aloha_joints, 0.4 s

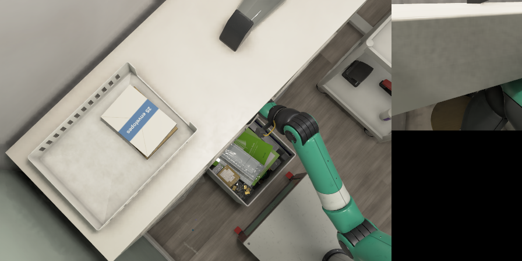R joints 14 4 111 11 -67 32, 673 -55 934, 31 42 -85, 82 -57 2, 91, tips 22 3 153, 30 114 154, 6 114 154. Camera 577 213 2125, 10 -11 -99, -72 -70 0
[0.236, 0.067, 1.931, 0.185, -1.177, 0.555, 0.77, 0.022, 0.003, 0.153, 0.030, 0.114, 0.154, 0.006, 0.114, 0.154]

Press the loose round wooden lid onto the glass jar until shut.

[0.234, 0.057, 1.906, 0.186, -1.138, 0.552, 0.64, 0.024, 0.044, 0.149, 0.029, 0.088, 0.154, 0.006, 0.100, 0.153]
